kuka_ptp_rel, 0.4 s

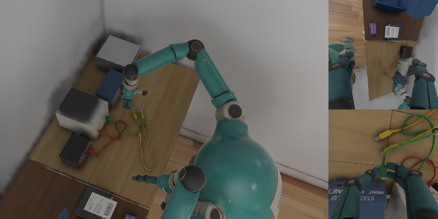R joints 129 71 -99 95 111 -76 -54, 553 -212 890, 1 9 -100, -17 98 8, 12, tips 0 -15 145, 12 14 146, -12 14 146. L joints 161 90 -57 126 -44 115 84, 277 227 1186, 38 0 -92, 92 0 38, 126, tips 0 75 145, 12 -74 147, -12 -74 147. Torso joints 367. Base. Camera 253 540 2221, 8 -51 -86, -94 -33 11

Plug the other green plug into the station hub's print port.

R: PTP_REL {A1 -3.32, A2 -3.31, A3 -0.07, A4 -8.08, A5 0.02, A6 1.59, A7 2.83}
R: GRIP(0.0)
L: PTP_REL {A1 0.09, A2 -0.12, A3 0.00, A4 0.00, A5 0.06, A6 0.01, A7 0.14}
